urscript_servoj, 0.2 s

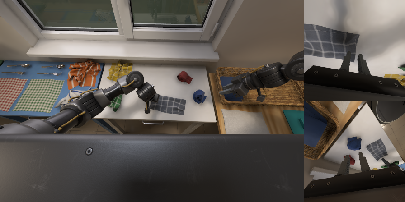R joints 77 73 -98 116 -49 -7 74, 445 -378 979, 24 33 -91, -80 60 0, 28. L joints 38 6 -61 85 -79 -66 123, 465 6 835, 30 -11 -95, 29 96 -1, 22. Torso joints 864. Base. Head 0 64. Camera 112 0 1538, 44 0 -90, 0 -100 0
servoj([1.3435, 1.2723, -1.7178, 2.0260, -0.8587, -0.1162, 1.2982]) # right
rq_move(191) # right
servoj([0.6631, 0.0997, -1.0622, 1.4894, -1.3810, -1.1502, 2.1463]) # left
rq_move(205) # left
set_torso([0.864])
set_base([0.000, 0.000, 0.0000])
set_head([0.0012, 1.1207])

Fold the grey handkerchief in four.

servoj([1.3436, 1.2721, -1.7177, 2.0271, -0.8589, -0.1169, 1.2990]) # right
servoj([0.6560, 0.0541, -1.0382, 1.4313, -1.4348, -1.2038, 2.2529]) # left
set_base([0.000, 0.000, 0.0004])
